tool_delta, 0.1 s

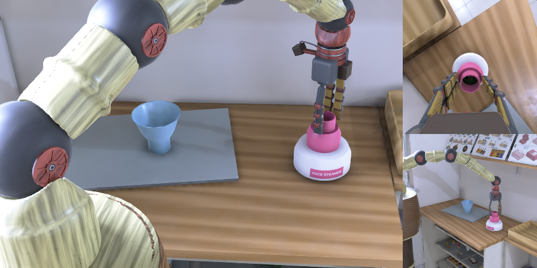R 258 869 1273, 0 100 1, -56 1 -83, 64. Base. Camera 1013, -3 58 82, 100 5 0

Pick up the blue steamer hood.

R500499491500500500500 B500500500
